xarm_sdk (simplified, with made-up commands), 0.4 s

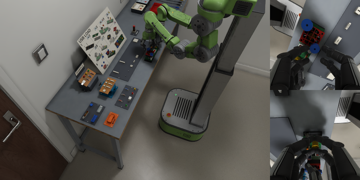R 389 -73 904, 2 35 -94, -100 3 -1, 0, tips 18 -7 146, 18 6 146, -18 5 145, -18 -7 145. L 427 15 933, 0 0 -100, 91 42 0, 30, tips 19 23 147, 18 -23 147, -18 -22 146, -18 22 147. Base. Camera 87 1127 1997, 22 -54 -81, -93 -37 -1
right.set_servo_cartesian([388.5, -72.6, 903.9, -179.6, 20.6, -91.8])
right.set_gripper_position(0)
right.move_thumb(18.5, -7.2, 145.9)
right.move_index(18.4, 5.8, 146.2)
right.move_middle(-18.4, 5.4, 144.9)
right.move_ring(-18.4, -7.4, 145.0)
left.set_servo_cartesian([427.4, 15.4, 933.0, -179.9, 0.0, 114.8])
left.set_gripper_position(203)
left.move_thumb(18.8, 23.0, 146.7)
left.move_index(18.4, -23.1, 146.6)
left.move_middle(-18.4, -22.1, 146.2)
left.move_ring(-18.4, 22.2, 146.5)
base.move(0.0, 0.0, 0.0)

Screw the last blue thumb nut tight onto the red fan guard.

right.set_servo_cartesian([387.3, -73.0, 894.9, -180.1, 19.6, -92.0])
right.move_thumb(18.5, -4.5, 144.8)
right.move_index(18.4, 3.0, 145.2)
right.move_middle(-18.4, 3.4, 145.0)
right.move_ring(-18.4, -6.2, 144.8)
left.set_servo_cartesian([438.0, 28.2, 931.9, -179.9, 0.0, 168.6])
left.move_thumb(18.8, 23.6, 146.9)
left.move_index(18.4, -22.7, 146.7)
left.move_middle(-18.4, -22.7, 146.6)
left.move_ring(-18.4, 23.2, 146.5)
base.move(0.1, 0.0, 0.0)
